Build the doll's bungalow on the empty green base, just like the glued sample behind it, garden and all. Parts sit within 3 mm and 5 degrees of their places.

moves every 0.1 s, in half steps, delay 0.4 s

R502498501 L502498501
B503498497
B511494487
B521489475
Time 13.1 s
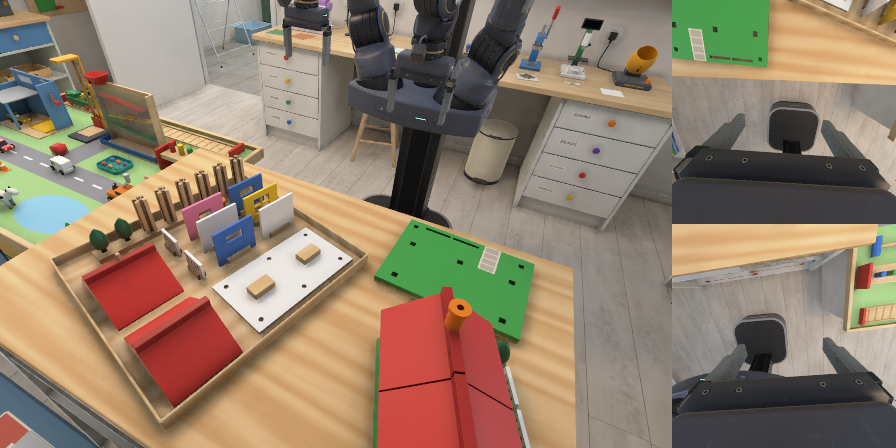C540 R483578516500600500413500549110e503488586 L549585444500600500413500549110e607496487

R496502501 B531483462
L496502501 B540477452
B547472443
B553469436
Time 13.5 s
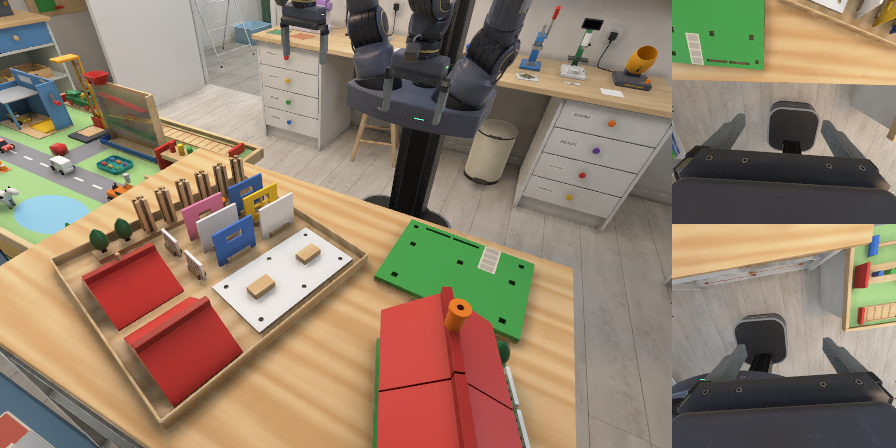C540 R480578517500600500414500551110e502489586 L544585444500600500414500551110e604496485

B554468433
B557465429
B555466432
B555467433
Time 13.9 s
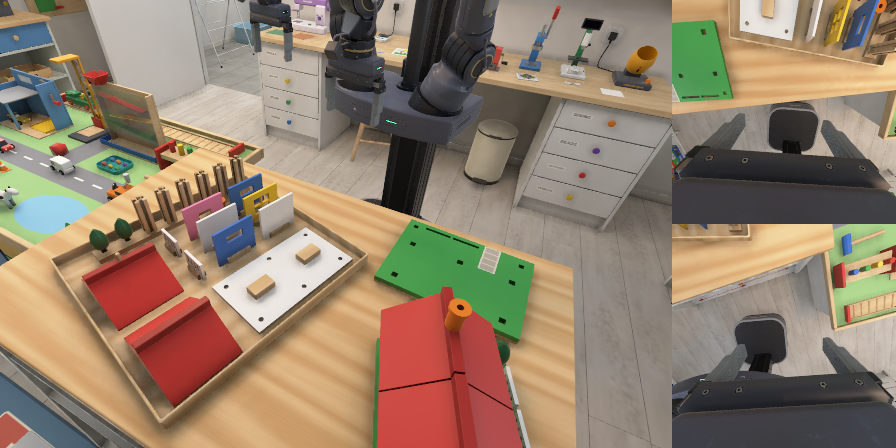C540 R455578523500600500423500563110e488489587 L507586441500600500423500564110e576496474

B550471439
B543475447
B535480457
B526486469
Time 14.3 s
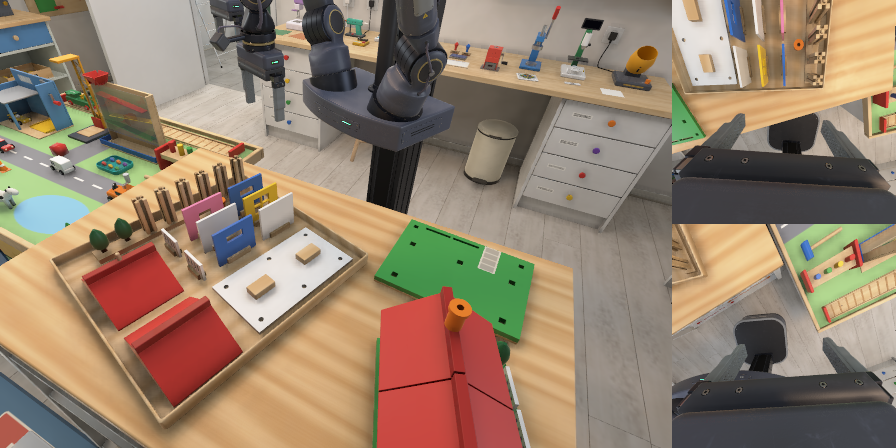C540 R424578537500600500437500578110e470489593 L458585446500600500437500578110e533496464

B516492481
hold
hold
hold
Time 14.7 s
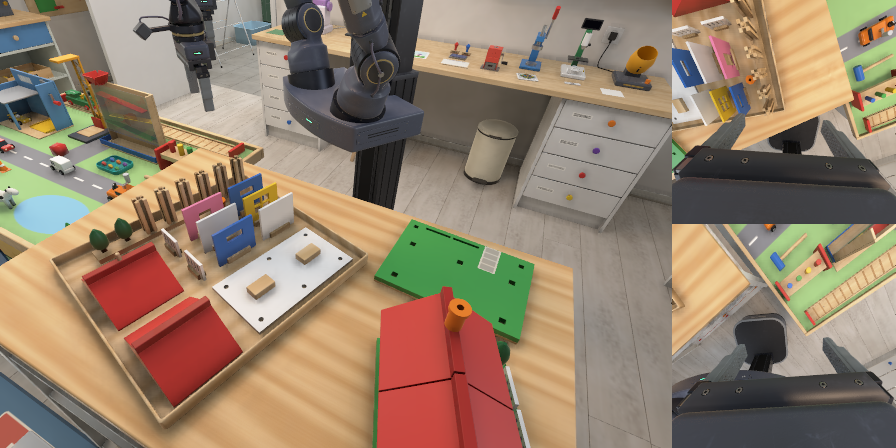C540 R403578551500600500449500586110e457488601 L424585457500600500450500586110e499496463

hold
hold
hold
hold
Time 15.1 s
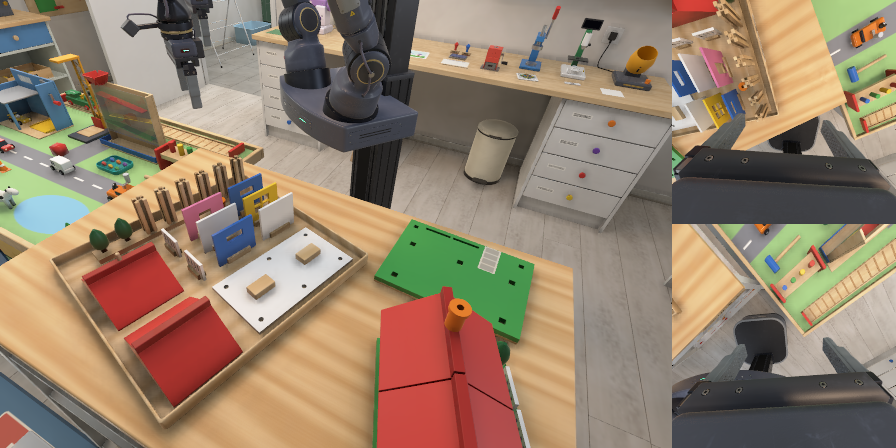C540 R401578553500600500451500587110e454488603 L420585458500600500451500587110e491496464

L506506485500506500460
L508514467500514500460
L511524447500524500460
L515530431500532500500
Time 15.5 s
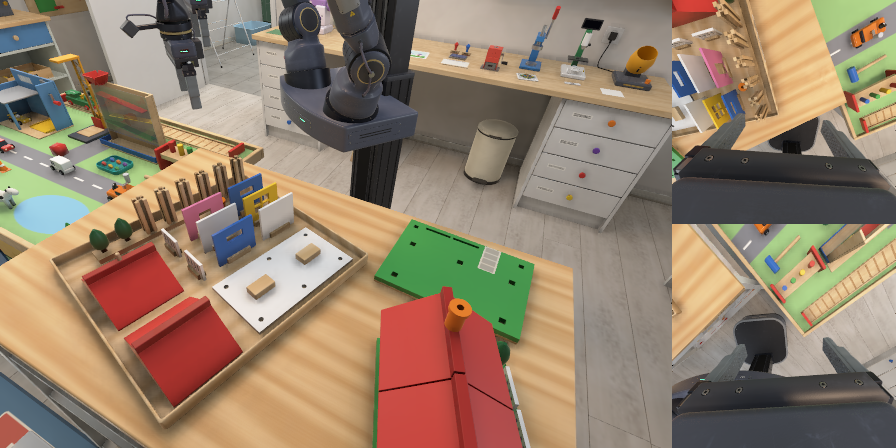C540 R401578553500600500451500587110e454489602 L419585458500600500451500587110e491496463

L517538419500536500460
L517540413500538500460
L517540413499538502460
L517538413499540502465
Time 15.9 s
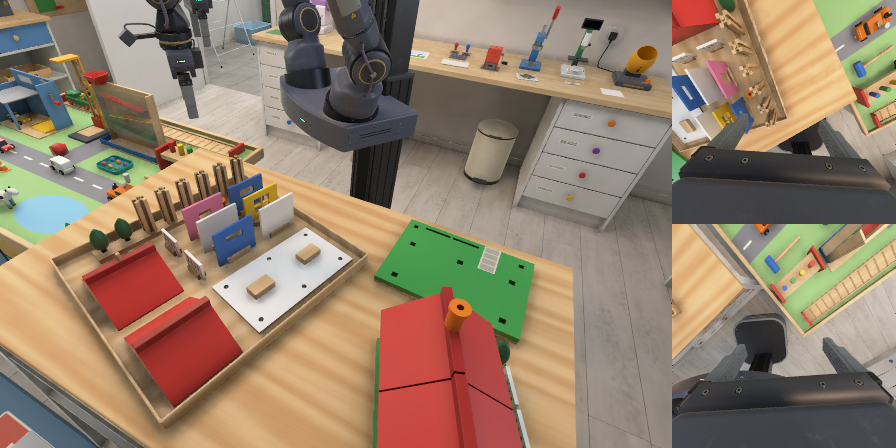C540 R401578553500600500451500587110e454489602 L421589450500600500463500593095e491497461

L519540413498540499500
L518540411498540499500
L517540413499540502500
L517538413499540502500
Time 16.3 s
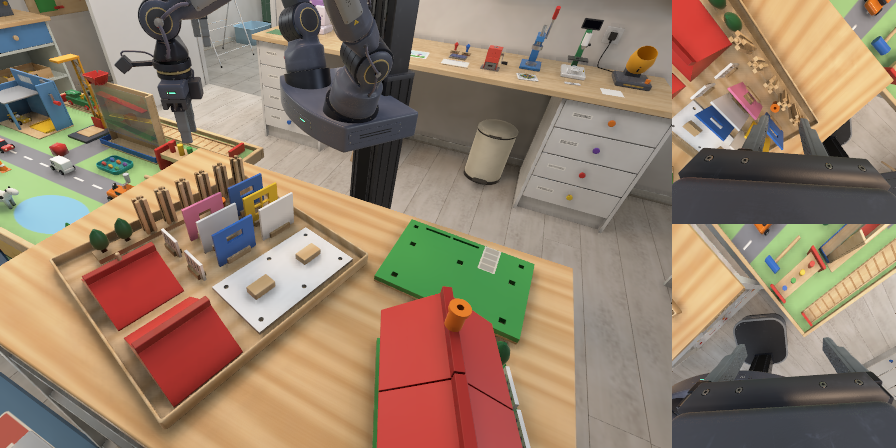C540 R401578553500600500451500587110e454489602 L424598431500600500490500600037e491502452

L517538413500540500500
L515540412500540500500
L517540413499540502500
L518540415497540501500
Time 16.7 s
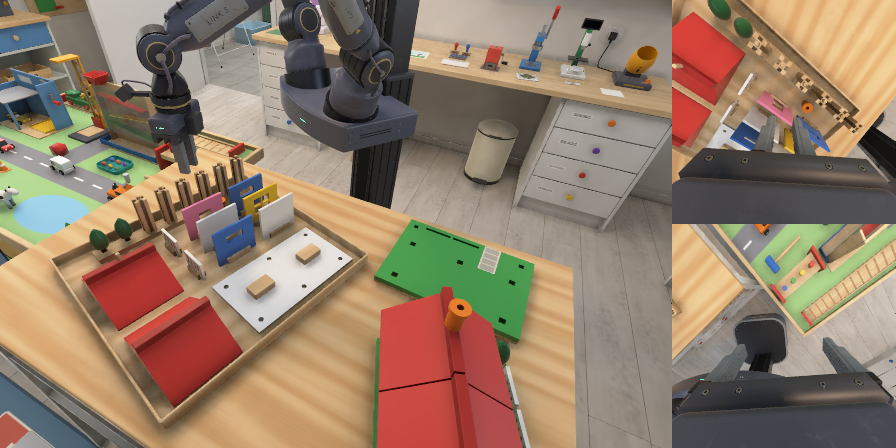C540 R401578553500600500451500587110e454488602 L427607412500600500520500598024e490510442

L518542417498536499500
L513546424500534500500
L511548442499526502500
L509548463497518501500
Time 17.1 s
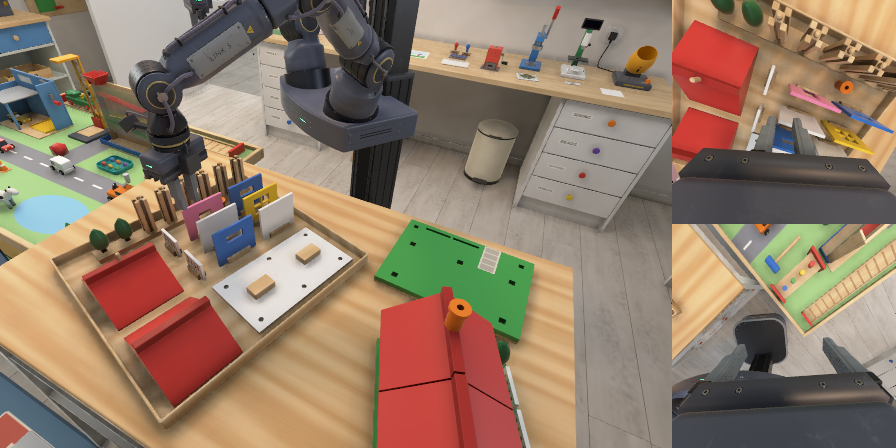C540 R401578553500600500451500587110e454489602 L431616393500600500548500588024e490521433

L504540482
L501530496
L501514503500500500500
hold
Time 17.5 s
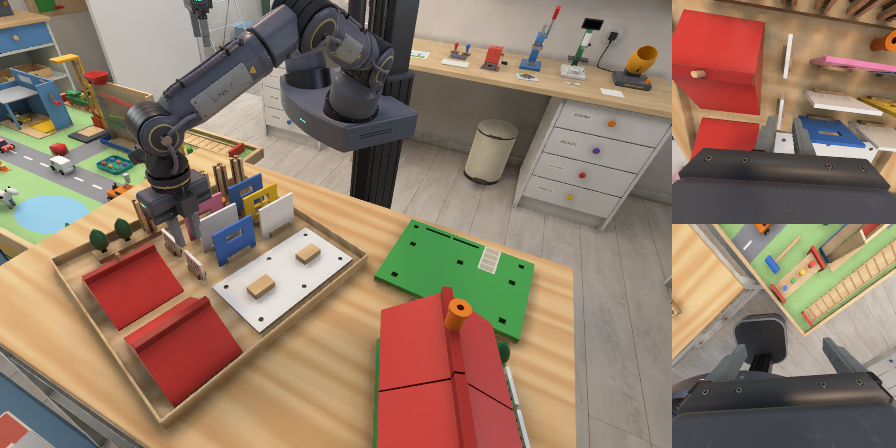C540 R401578553500600500451500587110e454489602 L433626378500600500566500575024e489534425

hold
hold
hold
hold
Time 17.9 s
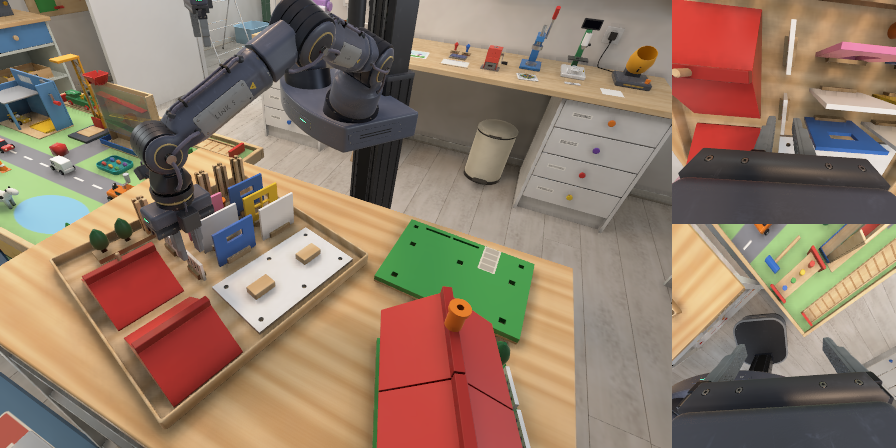C540 R401578553500600500451500587110e454488602 L434632377500600500567500574024e488539423

L501496503
hold
L501496503
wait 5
L501510503
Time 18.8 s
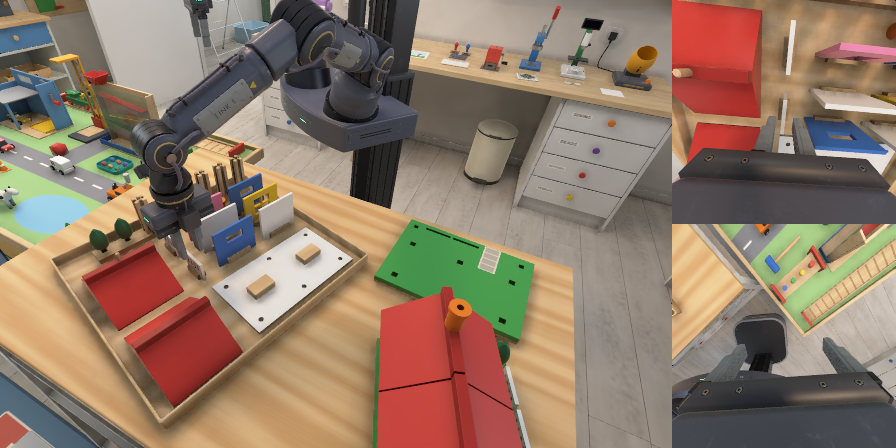C540 R401578553500600500451500587110e454488602 L434631377500600500567500574024e488539423

L499524502
L500532500
L500532500
L502526501
L502518501
hold
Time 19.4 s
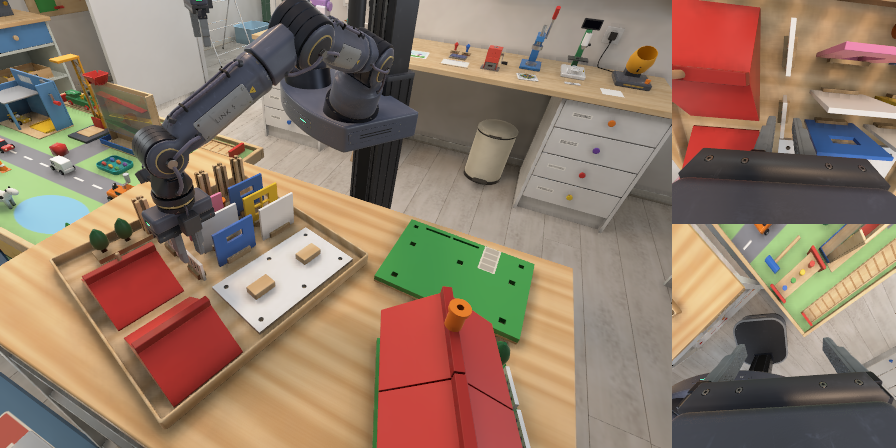C540 R401578553500600500451500587110e454489602 L433635377500600500567500574024e487540423

hold
L501498503
hold
L501498503499500502476
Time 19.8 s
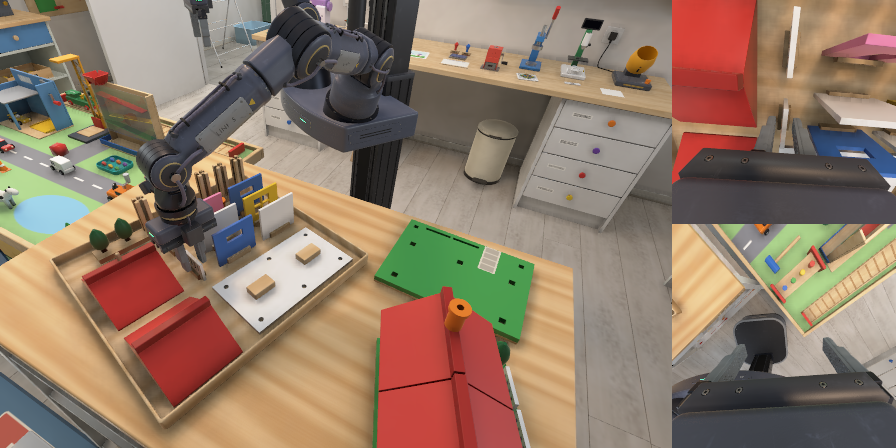C540 R401578553500600500451500587110e454488602 L433640377500600500567500574024e486544422

hold
hold
hold
hold
hold
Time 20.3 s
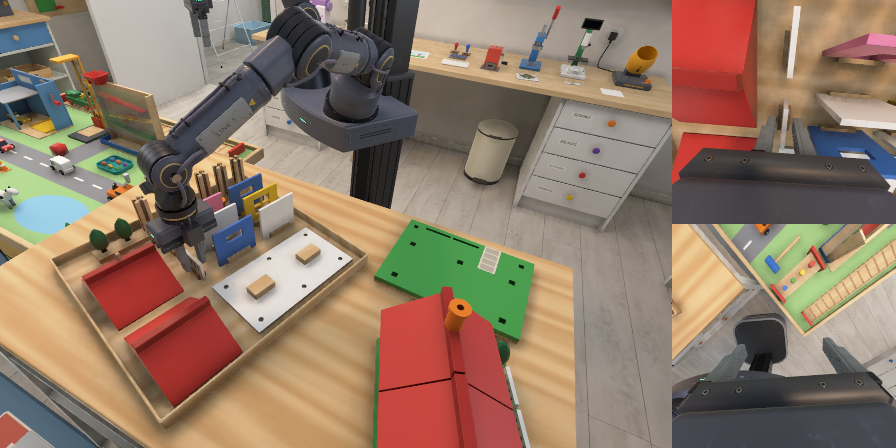C540 R401578553500600500451500587110e454488602 L433640377500600500567500574024e486544422

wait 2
L502478501
L502456501
L511432504
L523420506
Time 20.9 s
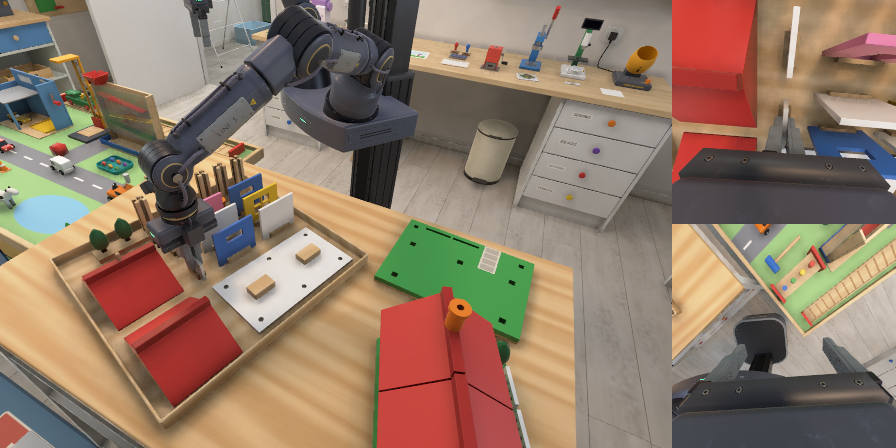C540 R401578553500600500451500587110e454488602 L433640377499600500567501574005e487544422

L542408509
L558412511500498500500
L576432513502496501500
L590460516503496499500
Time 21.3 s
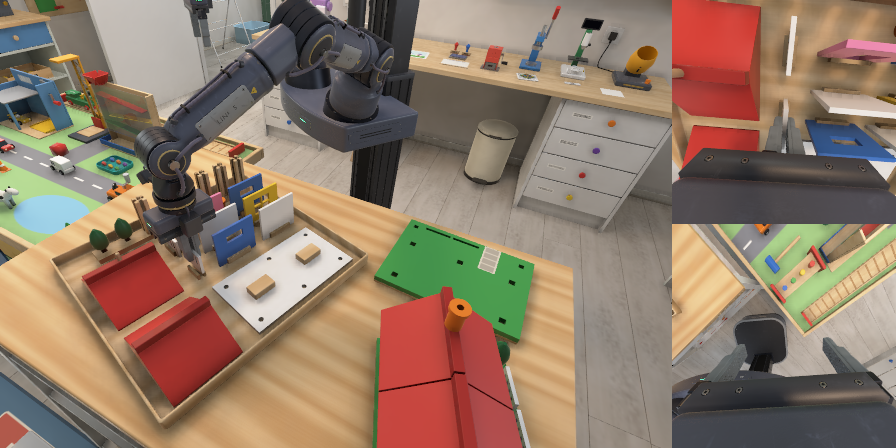C540 R401578553500600500451500587110e454488602 L434632377499600500567501574005e488538423

L600484518503496499500
L608498520502496501500
L610506519501496503500
L610508519500496500500
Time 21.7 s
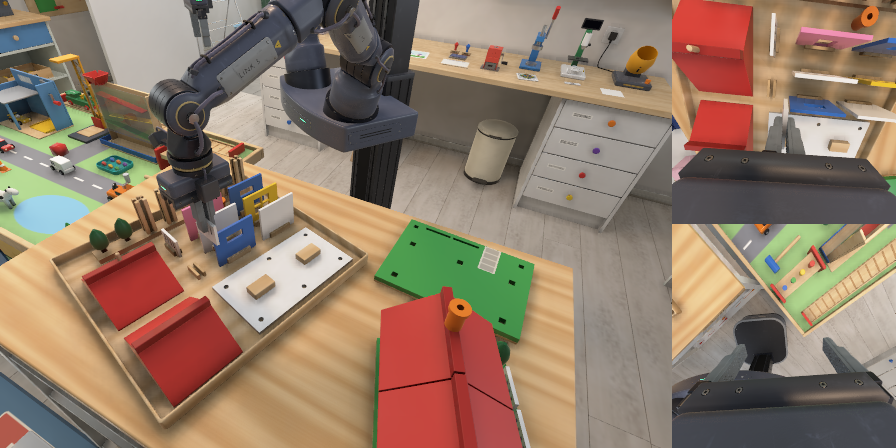C540 R401578553500600500451500587110e454488602 L446615379499600500566501575005e500522427

L611510522500494500500
L608510520
L610508519502496501500
L608508518502494501500
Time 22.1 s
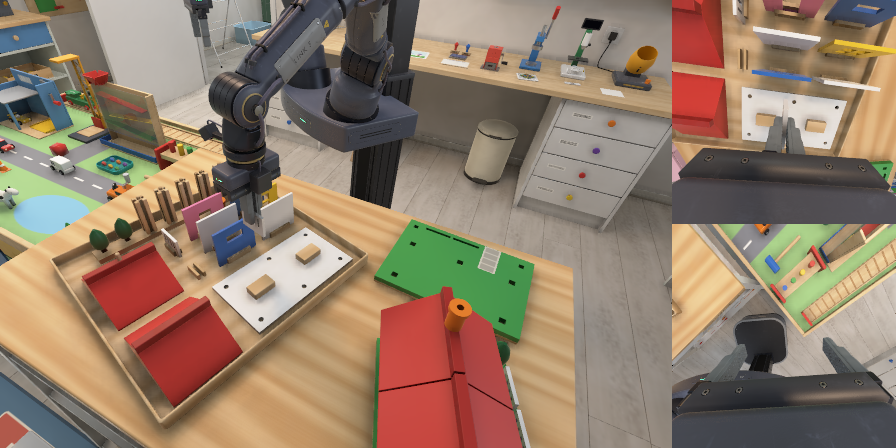C540 R401578553500600500451500587110e454489602 L468614383498600501564501577005e514513431

L610510519
L608510520500496500500
L608510520502496501500
L610510519502494501500
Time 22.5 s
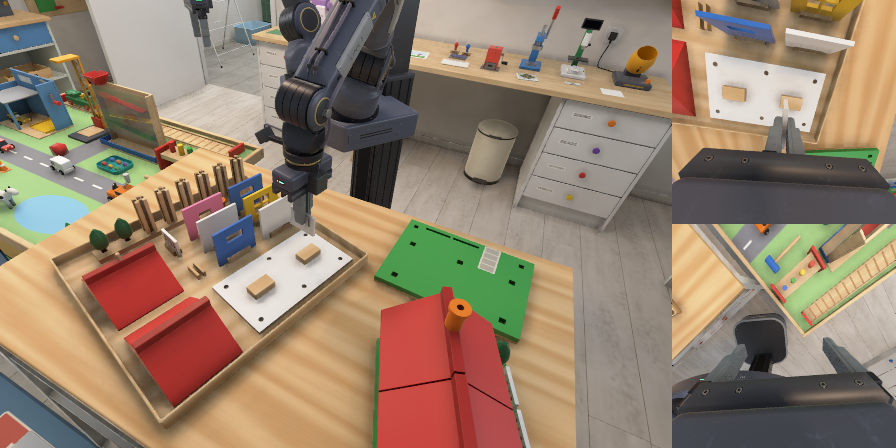C540 R401578553500600500451500587110e454489602 L491616387498600501561501579005e526506436

L610508519
L609508521500496500500
L606510520500496500500
L610510519500494500500
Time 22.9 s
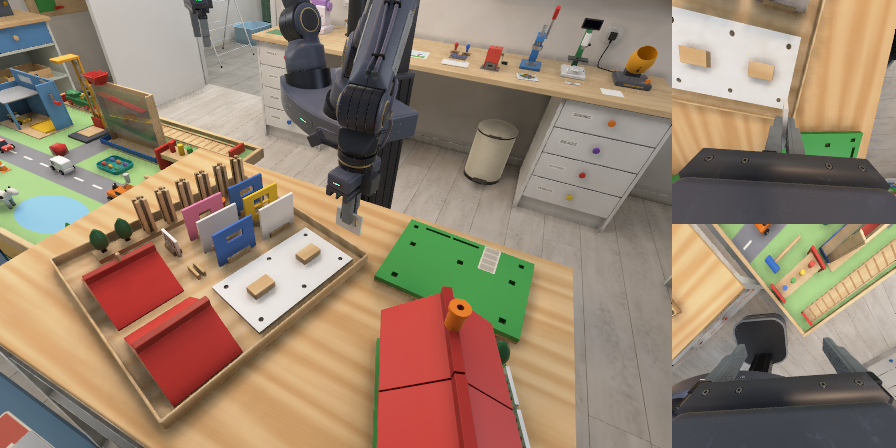C540 R401578553500600500451500587110e454489602 L515618391497600502559500581005e535503441

L612510520
L610510519502496501500
L609510521502496501500
L608510520500496500500
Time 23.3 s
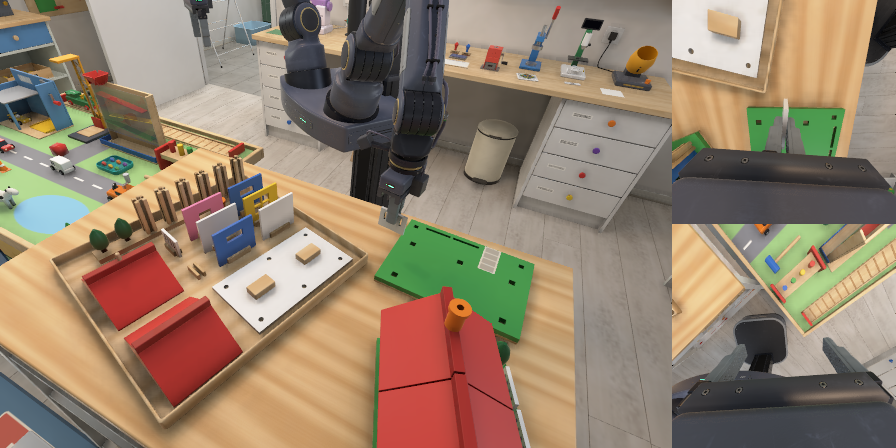C540 R401578553500600500451500587110e454489602 L538621395497600502556500583005e542502444

L602510518500496500500
L592514517500496500500
L564528513500496500500
L537540509e535530487
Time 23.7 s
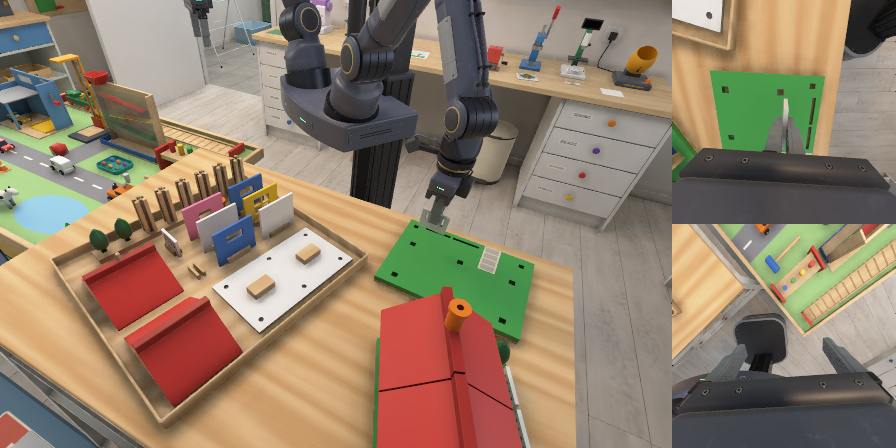C540 R401578553500600500451500587110e454489602 L561623399496600503553500585005e549504445

L516538504
L504528501
L497514501
L499504502
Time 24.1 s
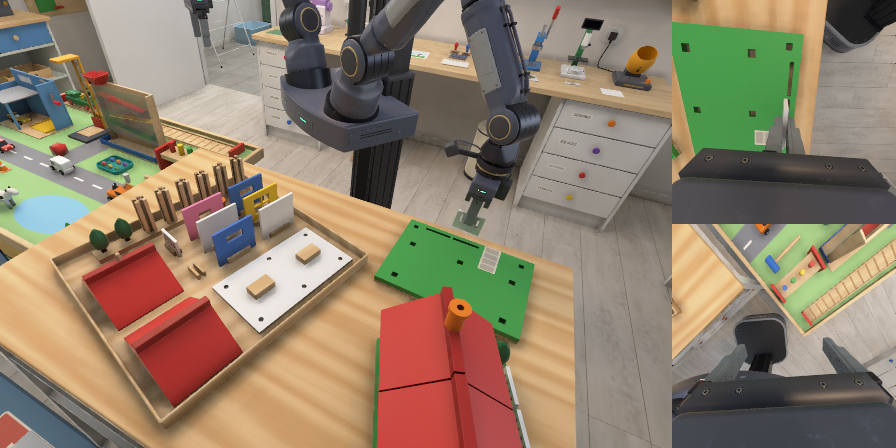C540 R401578553500600500451500587110e454489602 L580627402495600503551500586005e557509444

hold
hold
hold
hold
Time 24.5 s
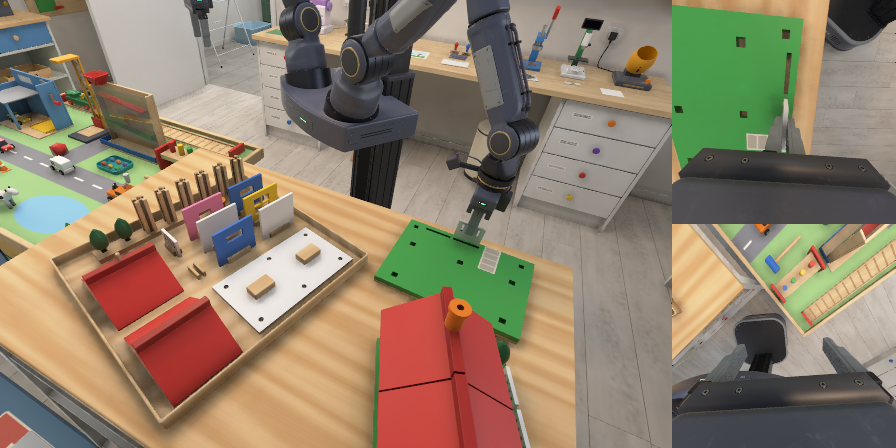C540 R401578553500600500451500587110e454488602 L582634402495600503550500586005e561513442

hold
L502498501
L502500501
L501504503
L501506503
L501506503
L500504500
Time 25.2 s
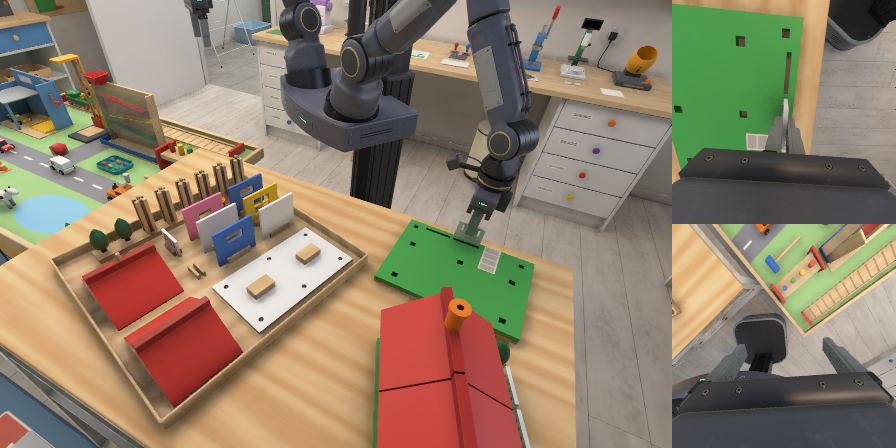C540 R401578553500600500451500587110e454488602 L582634402495600503550500586005e561513442

L499504497
L499502497
L501500498
L503500499
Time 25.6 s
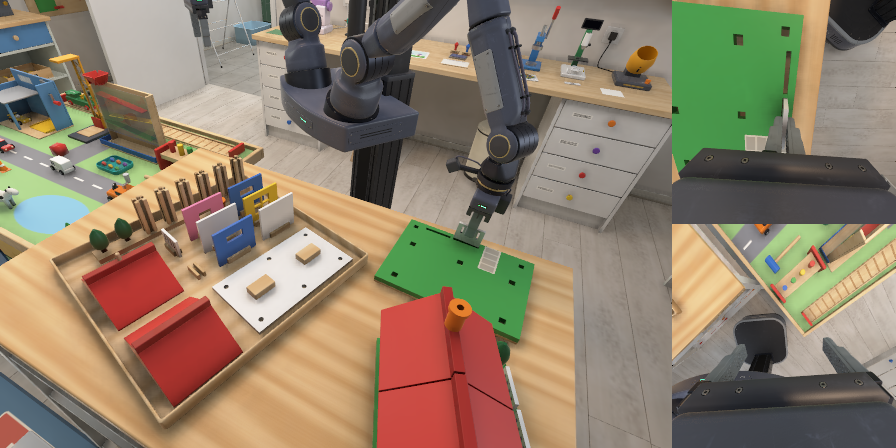C540 R401578553500600500451500587110e454488602 L582636402495600503550500586005e561514441

L502504501497500497500
L501508503496500494500
L499512502496500494500
L499512502497500497500
